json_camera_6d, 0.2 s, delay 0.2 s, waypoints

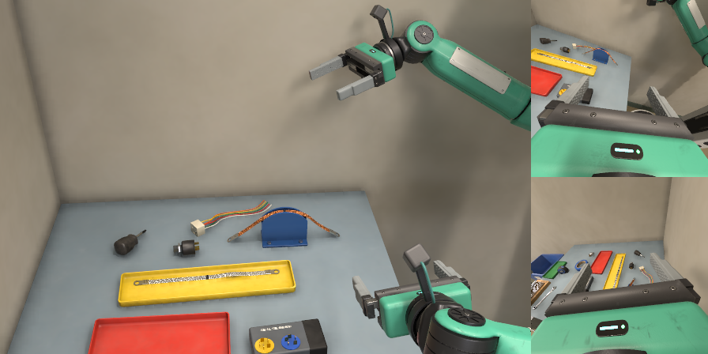R 126 -187 1208, -89 43 -18, -38 -45 81, 110. L 192 144 869, -10 -22 97, 98 -18 6, 110. Base. Camera 862, 0 -84 -55
{"right": {"position": [0.126, -0.187, 1.208], "rotation": [-0.264, -0.781, -0.566, -0.380, -0.455, 0.805], "gripper": 0.110}, "left": {"position": [0.192, 0.144, 0.869], "rotation": [-0.157, -0.959, -0.237, 0.983, -0.175, 0.061], "gripper": 0.110}, "base": [0.000, 0.000, 0.000]}

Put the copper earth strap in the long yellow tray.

{"right": {"position": [0.126, -0.185, 1.201], "rotation": [-0.263, -0.778, -0.570, -0.380, -0.460, 0.803], "gripper": 0.110}, "left": {"position": [0.192, 0.149, 0.864], "rotation": [-0.156, -0.958, -0.242, 0.983, -0.175, 0.062], "gripper": 0.110}, "base": [-0.008, 0.057, 0.165]}
